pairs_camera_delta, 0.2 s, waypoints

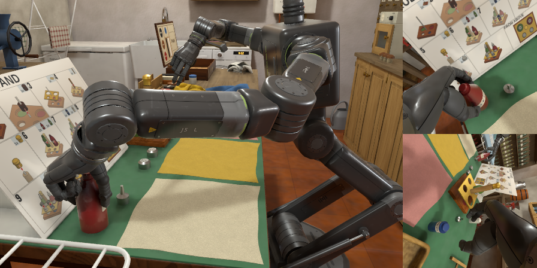R -84 -206 1217, -46 79 40, -20 35 -92, 53, tips 15 13 124, 24 81 125, 6 81 125, -10 40 66, -22 39 60. L -207 117 594, 7 84 53, 95 11 -30, 44, tips 15 -14 124, 24 -73 125, 6 -73 125, -10 -40 61, -21 -39 55. Base. Camera 385, 0 -93 -36

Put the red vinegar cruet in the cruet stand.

R: position x=+0 y=+0 z=+0 thumb thumb_x=+0 thumb_y=+0 thumb_z=+0 index index_x=+0 index_y=+0 index_z=+0 middle middle_x=+0 middle_y=+0 middle_z=+0 ring ring_x=+0 ring_y=+0 ring_z=+0 little little_x=+0 little_y=+0 little_z=+0 | L: position x=+0 y=+0 z=+0 grip=-15 thumb thumb_x=+2 thumb_y=-27 thumb_z=-5 index index_x=-1 index_y=+15 index_z=-3 middle middle_x=+0 middle_y=+14 middle_z=-4 ring ring_x=+0 ring_y=+0 ring_z=-3 little little_x=+0 little_y=+0 little_z=-1
